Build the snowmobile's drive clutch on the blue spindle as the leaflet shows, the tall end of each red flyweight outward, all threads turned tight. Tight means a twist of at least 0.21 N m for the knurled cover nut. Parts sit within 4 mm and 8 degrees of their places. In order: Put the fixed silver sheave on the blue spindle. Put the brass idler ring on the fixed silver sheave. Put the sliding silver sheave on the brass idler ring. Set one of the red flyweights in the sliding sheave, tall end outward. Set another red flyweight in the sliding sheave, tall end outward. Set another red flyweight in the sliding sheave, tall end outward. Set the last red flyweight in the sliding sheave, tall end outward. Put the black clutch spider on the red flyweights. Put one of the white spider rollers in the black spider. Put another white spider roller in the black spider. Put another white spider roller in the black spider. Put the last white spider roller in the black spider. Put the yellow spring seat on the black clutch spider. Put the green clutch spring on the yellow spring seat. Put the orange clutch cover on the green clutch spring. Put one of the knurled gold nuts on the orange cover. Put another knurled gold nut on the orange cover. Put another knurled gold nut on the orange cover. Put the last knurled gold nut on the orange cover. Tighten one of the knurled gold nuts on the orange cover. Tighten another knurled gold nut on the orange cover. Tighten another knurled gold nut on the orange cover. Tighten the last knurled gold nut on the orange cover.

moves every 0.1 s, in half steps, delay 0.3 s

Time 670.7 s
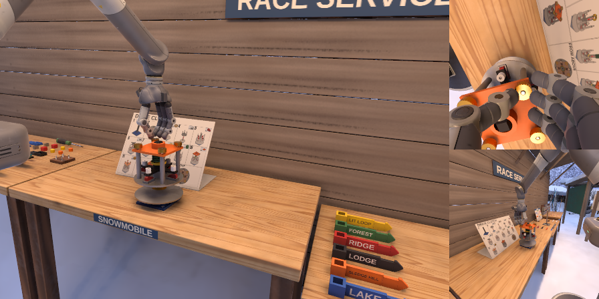C515 R443561520500600500550499586014t500480676i530518678m500518678r470518678e396435453

R498502499499394502500
R498502499499394502500
R499500497500392500500
R499500497500392500500
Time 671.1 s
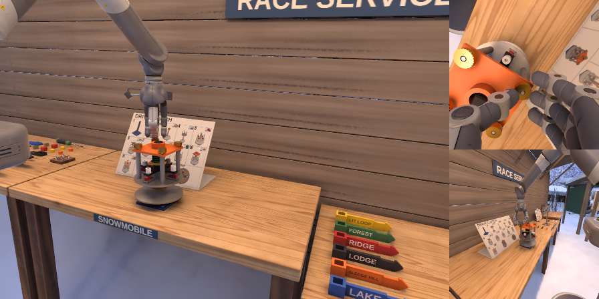C515 R442561520500600500469500595014t500480676i530518678m500518678r470518678e402435450

R500500500500394500500
R500500500498394499500
R501500498498394499500
R501500498500392500500
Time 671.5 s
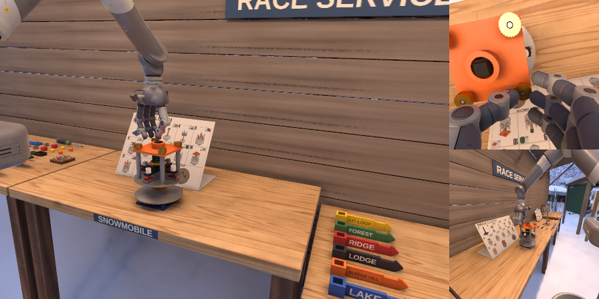C515 R442561519500600500409500541014t500480676i530518678m500518678r470518678e408435446

R501500498499392502500
R501500498499394502500
R500500500500418500500
R500500500500462500500
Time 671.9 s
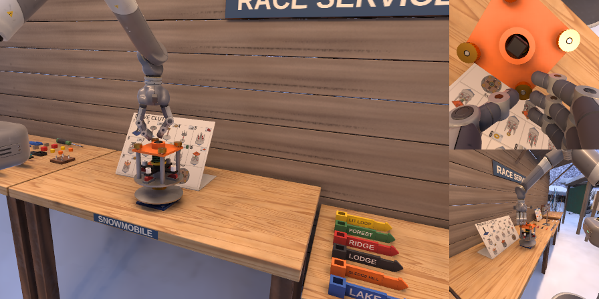C515 R442561519500600500408500460014t500480676i530518678m500518678r470518678e414436442

R500500500500492500500
hold
hold
R500510500
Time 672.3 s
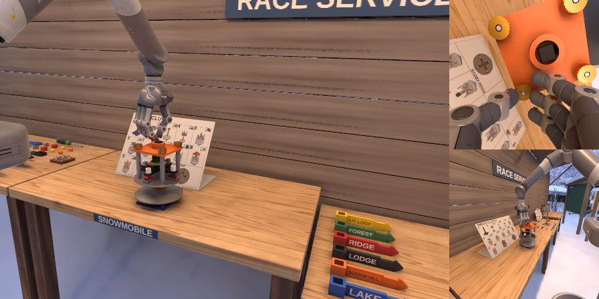C515 R442561519500600500429500429014t500480676i530518678m500518678r470518678e417437441

R500520500500508500500
R498516499500546500500
R498512499500586500500
R498512499500604500500t500499501
R500510500500610500500
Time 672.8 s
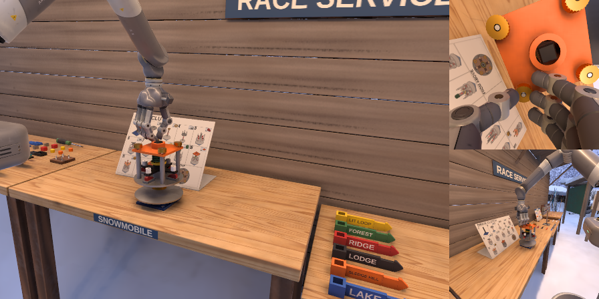C515 R442563519500600500424500435014t500481675i530518678m500518678r470518678e417437442

R500510500499610502500t500499501
R500510500499610502500t500498501e470498525
R500510500500610500500m500499501
R500510500500608500500
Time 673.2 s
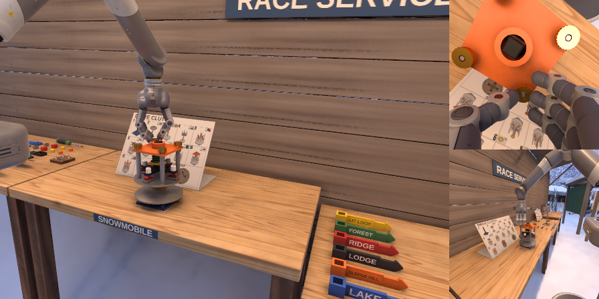C515 R442563519501600501400501508014t500480675i530518678m500518678r470518678e411436445

R500510500499608502500
R500510500499610502500
R501510498500612500500
R501510498500612500500t500498502
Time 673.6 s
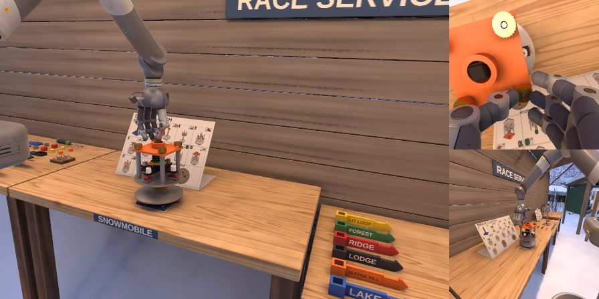C515 R442563520500600500438500579015t500480675i530518678m500518678r470518678e404435450

R501510498500614500500
R503512499500614500500
R501512498500614500500
R501512498500614500500
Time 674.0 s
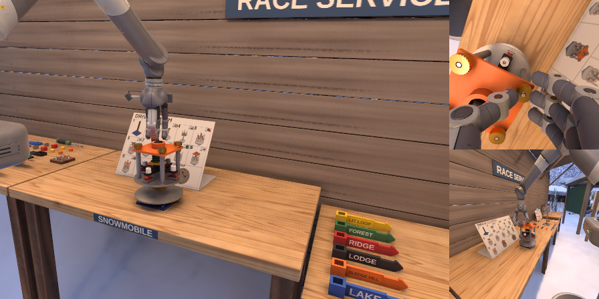C515 R443563520500600500518500598015t500480676i530518678m500518678r470518678e397435454

R501512498500614500500
R501512496500616500500
R501512496500616500500
R501512498500614500500
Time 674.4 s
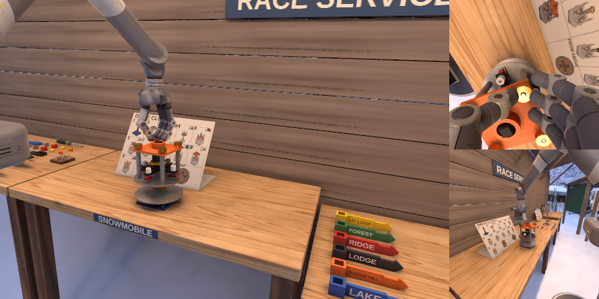C515 R443563520500600500587500549015t500480676i530518678m500518678r470518678e391437458

R499512497498614499500t500499501
R499512497498614499500
R499512497501614498500t500499500
R499510496501616498500e452526532
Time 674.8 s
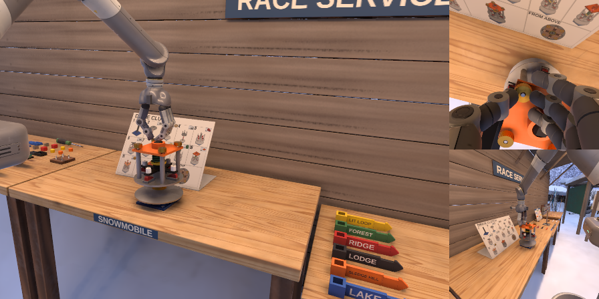C515 R443563519499600500594501465015t500480676i530518678m500518678r470518678e383439463

R499510497498616499500m500500499
R498512499498614499500
R498512499500614500500
R499510497500614500500
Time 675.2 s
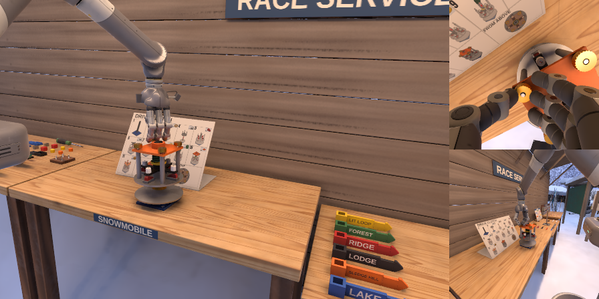C515 R443563519500600501533501406015t500479676i530518678m500518678r470518678e374444469

R498510499497614501500m500499501
R498510499497616501500
R498510499500616500500
R498510499500614500500
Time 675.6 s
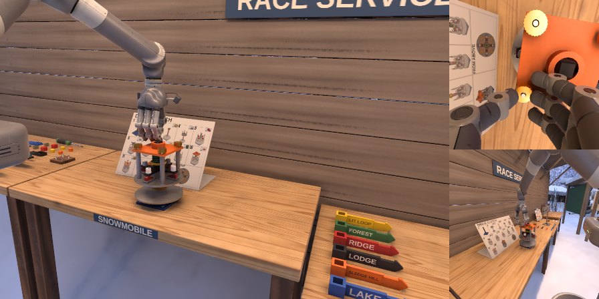C515 R442563519500600501449501414015t500480676i530517678m500519677r470518678e365451475

R500504500499588502500t500499501
R500492500499542502500e479536516
R500488500497486501500e490512505
R500492500498430499500e513474488
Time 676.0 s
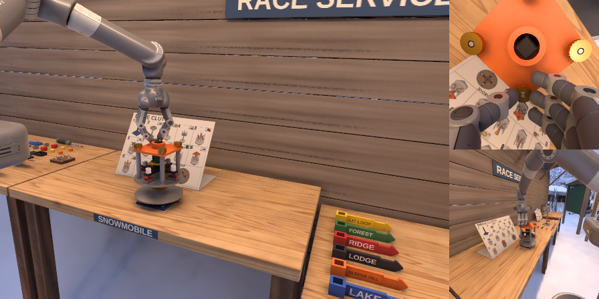C515 R442563519501600501402501481015t500479676i530518678m500518678r470518678e357461480

R501496498500396500500t500501500e530452477
R501500496500388500500
R503500499500392500500e544446467
R500500500500398500500
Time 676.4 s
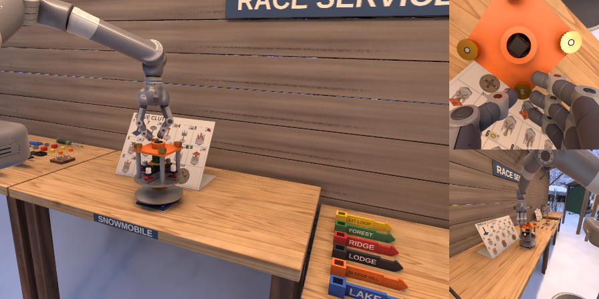C515 R442561519500600500410500456016t500479676i530518678m500518678r470518678e359458478

R503498499500398500500
R503500499500394500500
R502500501500390500500
R502498501500388500500
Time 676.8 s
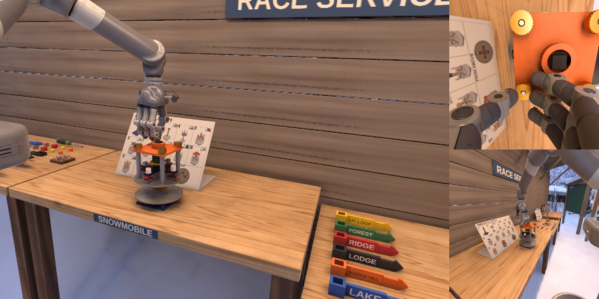C515 R442561519500600500471500404015t500479676i530518678m500518678r470518678e368447471

R502498501500388500500
R500500500499388502500
R499500502497388501500
R501500503500388500500
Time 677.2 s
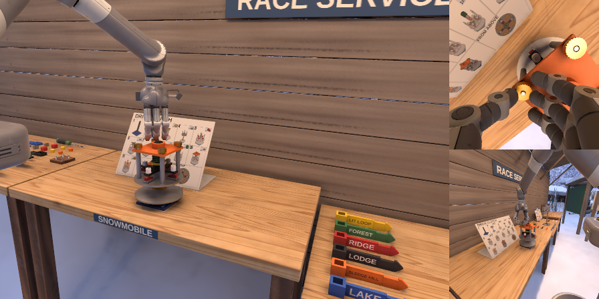C515 R443561519500600500553500415015t500479676i530518678m500518678r470518678e377441465

R500500500500388500500
R501500498500388500500
R500500500500388500500
R499500502499388502500
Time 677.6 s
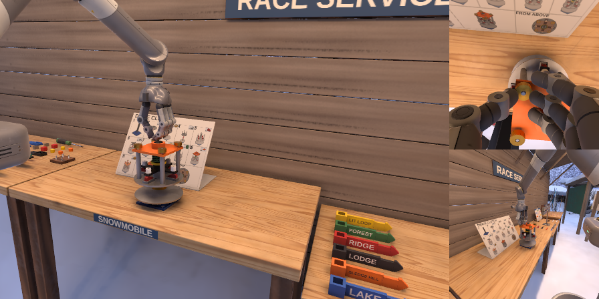C515 R443561519500600500599500487015t500479676i530518678m500518678r470518678e385437460

R499500502499388502500
R499500502500388500500
R500500500500388500500
R498500499500388500500
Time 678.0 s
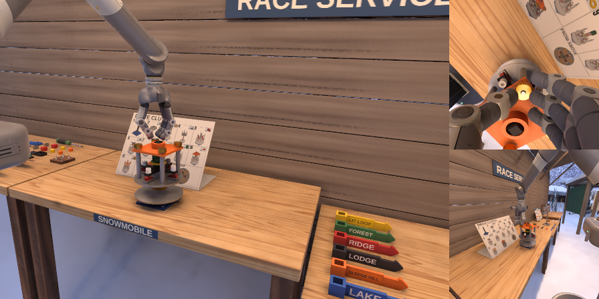C515 R443561519500600500574500567015t500479676i530518678m500518678r470518678e393436456

R498500499500388500500
R498500499498390499500
R500500500497392501500
R500502500499394502500
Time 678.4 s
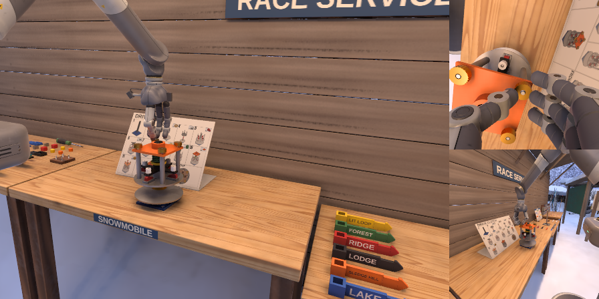C515 R442561520500600501496499600015t500479676i530518678m500518678r470518678e399434451

R498502499500394500500
R499500497500392500500
R498498499500394500500
R501500498500394500500
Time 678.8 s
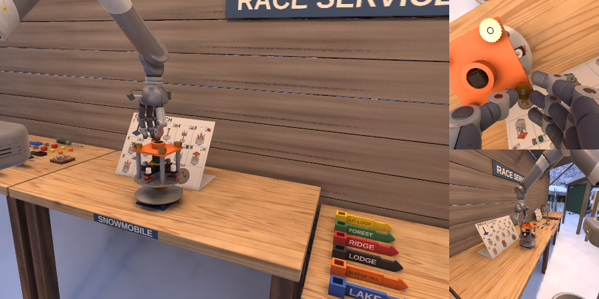C515 R442561519500600500423500564015t500479676i530518678m500518678r470518678e406435447

R501500498499392502500
R501500498499394502500
R500500500500396500500e519504490
R500500500500426500500
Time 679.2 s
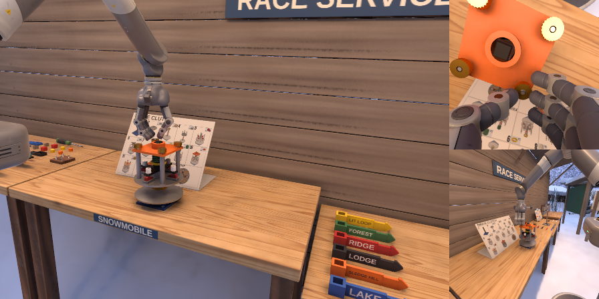C515 R442561519500600500401500486015t500479676i530518678m500518678r470518678e412436444

R500500500500470500500
hold
hold
R498512499
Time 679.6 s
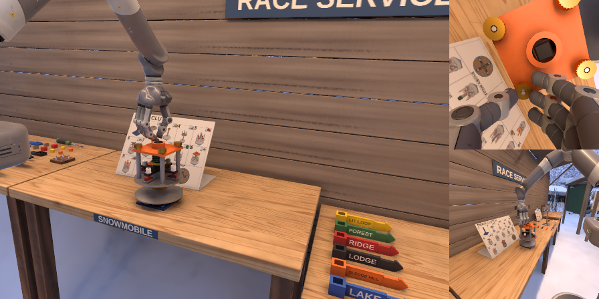C515 R442561519500600500429500430015t500479676i530518678m500518678r470518678e415436442

R498522499500508500500
R500516500500546500500
R501514498500588500500
R500512500498606499500
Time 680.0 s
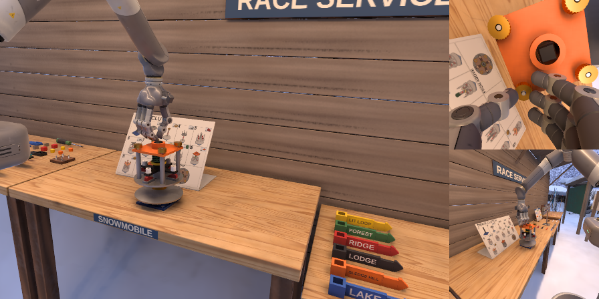C515 R442563519500600500429500430015t500480676i530518678m500518678r470518678e416437443

R500512500498610499500m500500499
R500512500500608500500m500500499
R501512498499608502500m500500501
R501512498499610502500t500499500m500499501
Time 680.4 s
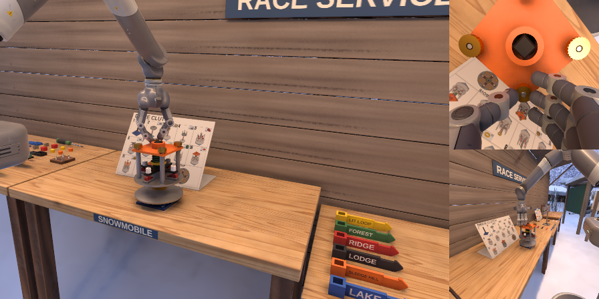C515 R442563520501600500400501497015t500480676i530518678m500518678r470518678e410436446

R500512500500610500500
R498512499500610500500t500499500
R501510498500614500500
R501510498499614502500
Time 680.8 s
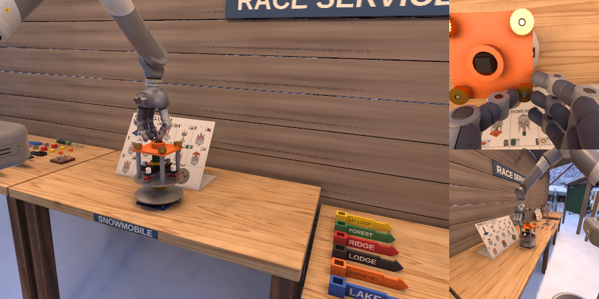C515 R442563520500600500424500564015t500480675i530518678m500519678r470518678e404435450

R501512498500614500500
R501510498500614500500
R501510498500614500500t500499501m500498500
R503512499500614500500
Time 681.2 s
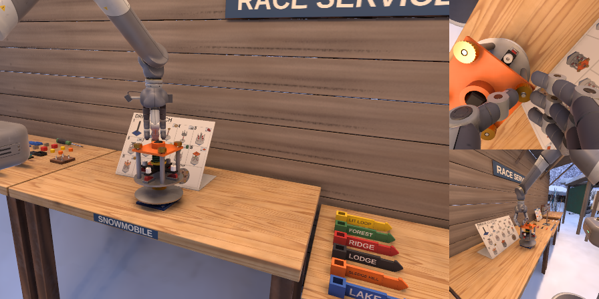C515 R443563520500600500499500600015t500480675i530518678m500519678r470518678e398436454

R501510498500616500500e463512527
R501510496500616500500e460512528
R501512498500614500500
R501512498500614500500
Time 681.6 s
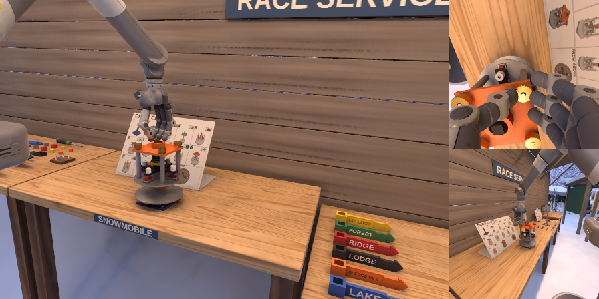C515 R443563520500600500576500565015t500479675i530518678m500518678r470518678e390437458

R499510496500614500500t500500502m500499501
R499510496500614500500
R499512497498616499500
R499512497498616499500t500500501
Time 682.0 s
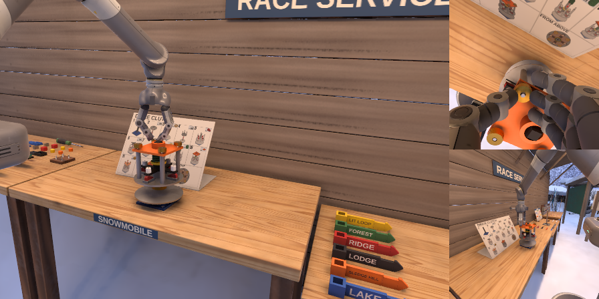C515 R443563519500600501599500484015t500479676i530518678m500518678r470518678e383439463

R499512497498614499500t500501500m500499500
R499512497500614500500
R499512497500616500500
R499512497498616499500
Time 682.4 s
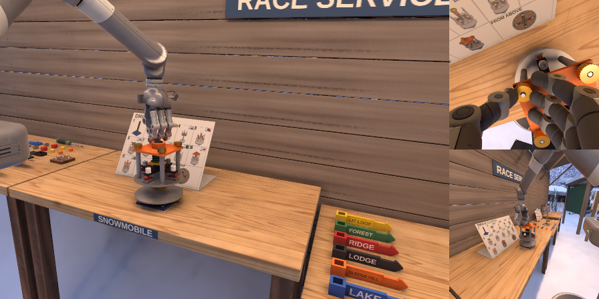C515 R443563519500600500551500414015t500479677i530518678m500518679r470518678e374444468

R498512499498614499500
R498512499498614499500t500501500
R498512499499614502500m500499499
R498512499499616502500t500501499
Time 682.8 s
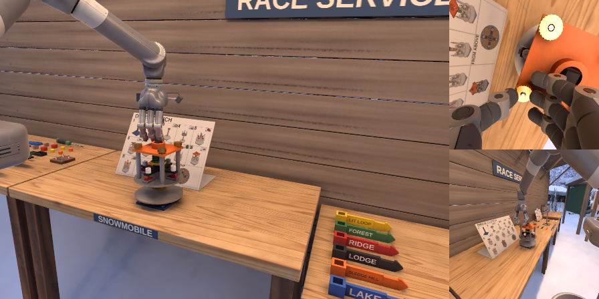C515 R442563519500600501467501406015t500479677i530518678m500518678r470518678e365451474

R498512499497614501500
R498504499498584499500e470556525
R498492499500538500500m500499500e476536514
R498488499499480502500e495504502
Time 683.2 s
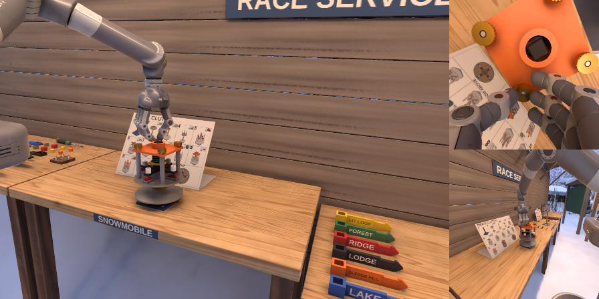C515 R442563519500600501406500465015t500480676i530518678m500518678r470518678e357462480

R501492498499424502500e516468487
R503498499500394500500
R503500499500388500500t500499500m500501500
R501498498500392500500
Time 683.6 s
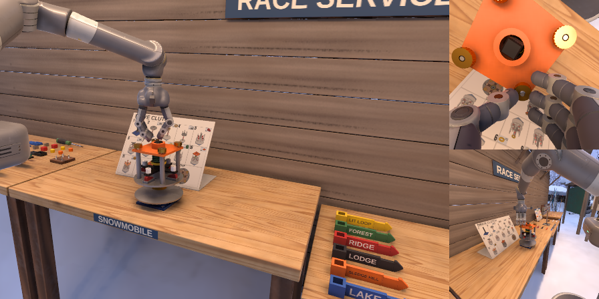C515 R442562519500600500403500474014t500480676i530518678m500517678r470518678e355463481

R501498498500398500500e541448470
R500500500500398500500
R502500501500394500500
R502500501500390500500t500501500
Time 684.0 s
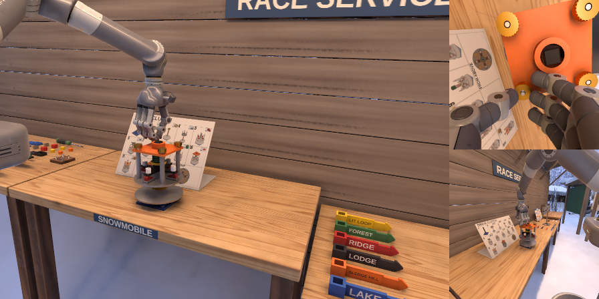C515 R442562519500600500455500411015t500479676i530518678m500518678r470518678e363452475

R502500501500388500500
R503500499500388500500
R502498501500388500500
R499500502500388500500
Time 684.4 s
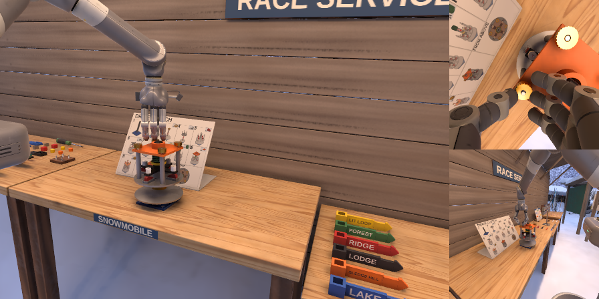C515 R443562519500600500536500407015t500479676i530518678m500518678r470518678e373444469

R500500500500388500500
R502500501498388499500
R502500501497388501500
R499500502499388502500
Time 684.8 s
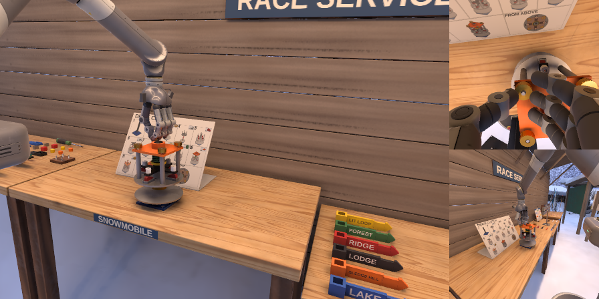C515 R443562519500600500595500467015t500480676i530518678m500518678r470518678e381439463

R499500502499388502500
R498500499500388500500
R498500499500388500500
R498500499499386502500
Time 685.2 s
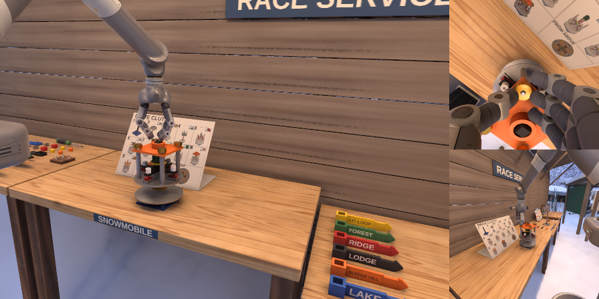C515 R443562519500600500586500552015t500480676i530518678m500518678r470518678e390436458

R499500502499388502500
R499500502500390500500
R498500499500390500500
R499500497500392500500
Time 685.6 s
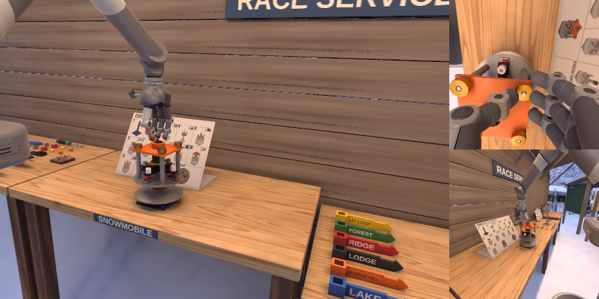C515 R443562519500600500515500599015t500480676i530518678m500518678r470518678e397435453

R501500498500394500500
R500500500499394502500
R498500499497392501500e521504489
R498500499500392500500
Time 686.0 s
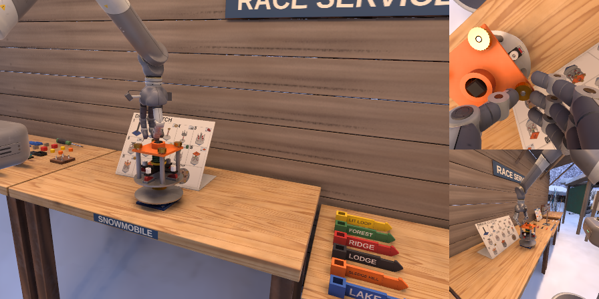C515 R442562519501600500436500577015t500480676i530518678m500518678r470518678e403434449

R498500499500394500500
R501500498500394500500
R501500498500394500500
R501500498500396500500
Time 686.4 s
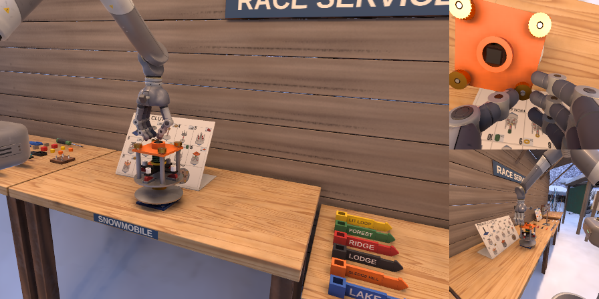C515 R442562519500600500400500495015t500480676i530518678m500518678r470518678e409435446

R501500498500430500500
R500500500500474500500
hold
hold
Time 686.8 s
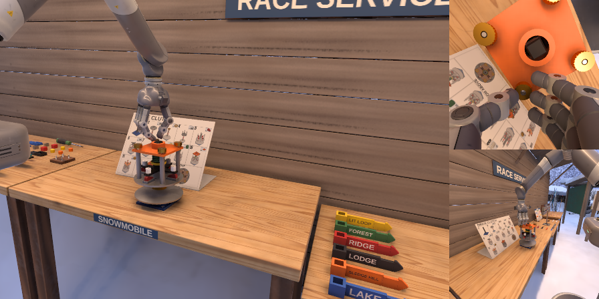C515 R442562519500600500426501433015t500480676i530518678m500518678r470518678e414436442

R500512500
R500522500499508502500
R500518500499546502500
R498512499500588500500t500499501
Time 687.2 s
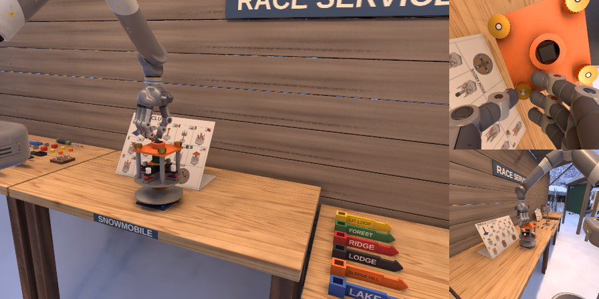C515 R442562519501600500429501429015t500480676i530518678m500518678r470518678e414436443

R499512497498606499500m500499501
R499512497497608501500t500498501m500498501
R499512497499610502500
R499512497499610502500t500498502m500498500
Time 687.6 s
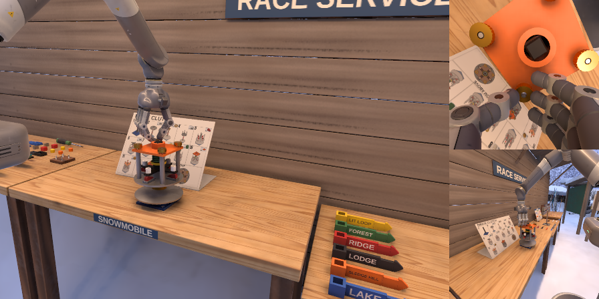C515 R442563519501600501406501467015t500481675i530518678m500519678r470518678e411436446

R499512497499608502500
R501512498499610502500t500498502e470504525
R499512497499612502500
R498512499500614500500m500497499
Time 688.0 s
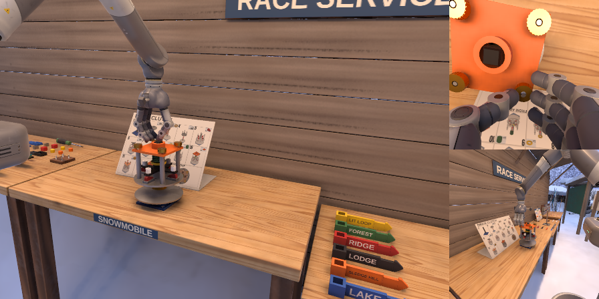C515 R442563520501600500412500547015t500480675i530518678m500519679r470518678e405436449

R500512500500614500500
R501510498499614502500
R501510498499616502500
R501510498500616500500m500496499
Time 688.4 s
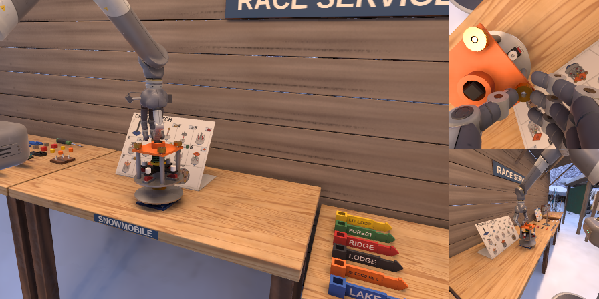C515 R443564520501600500477500597016t500479676i530518678m500519679r470518678e398436454

R499510497500614500500
R499510497500614500500
R501510498500616500500
R501510498501616498500t500501500
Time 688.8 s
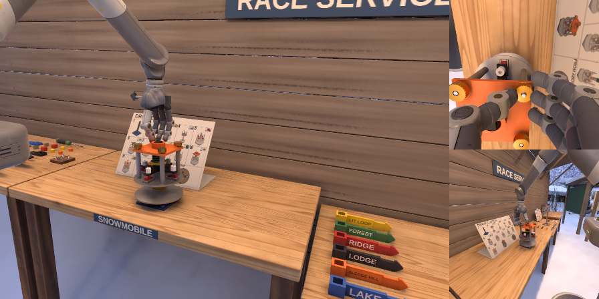C515 R443564519500600500560500580017t500479676i530518678m500519678r470518678e391437458

R501510498501614498500m500496499e457518529
R499510497500614500500
R501510498500614500500m500495499
R499510496498616499500t500502499
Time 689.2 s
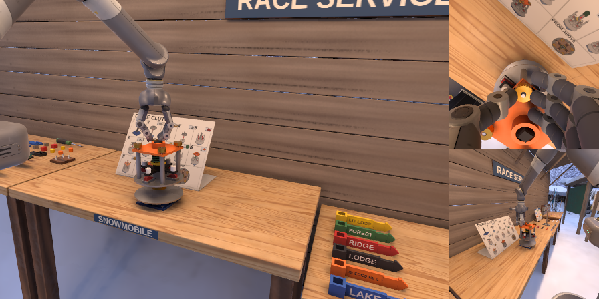C515 R443564519500600500600500505017t500479677i530518678m500519678r470518678e383440463

R498510495500616500500r500503501
R497510497500614500500
R496508499500614500500t500504499r500501500
R496508499500616500500
